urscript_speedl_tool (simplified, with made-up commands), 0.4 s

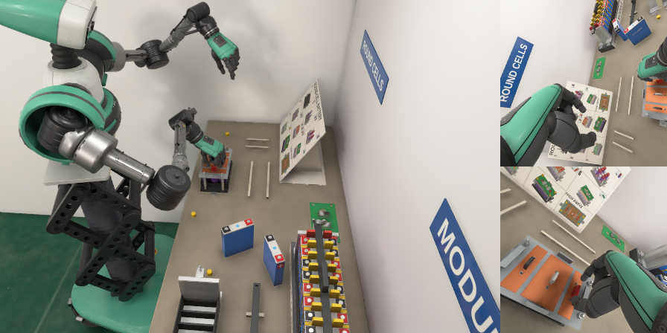R -121 876 1032, -1 100 0, 100 1 -8, 18, tips 15 24 125, 15 69 126, 7 44 68, -10 40 61, -22 41 55. L -73 595 1203, 19 97 17, -66 0 76, 24, tips 15 -20 125, 15 -74 126, 7 -44 74, -10 -40 66, -21 -39 59. Base. Camera 1785, 1 65 76, 100 -1 0

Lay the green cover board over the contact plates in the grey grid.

right: speedl(in_tool([0.001, -0.001, -0.091, 0.01, -0.02, -0.51]), a=5)
right: rq_move(208)
right: set_thumb([0.000, 0.000, 0.000])
right: set_index([0.000, 0.000, 0.000])
right: set_middle([0.000, -0.001, 0.015])
right: set_ring([0.001, -0.001, 0.006])
right: set_little([-0.001, 0.001, 0.004])
left: speedl(in_tool([0.000, 0.000, 0.000, 0.00, 0.00, 0.00]), a=5)
left: rq_move(191)
left: set_thumb([0.000, 0.000, 0.000])
left: set_index([0.000, 0.000, 0.000])
left: set_middle([0.000, 0.000, 0.000])
left: set_ring([0.000, 0.000, 0.000])
left: set_little([0.000, 0.000, 0.000])
set_base([0.000, 0.000, 0.000])
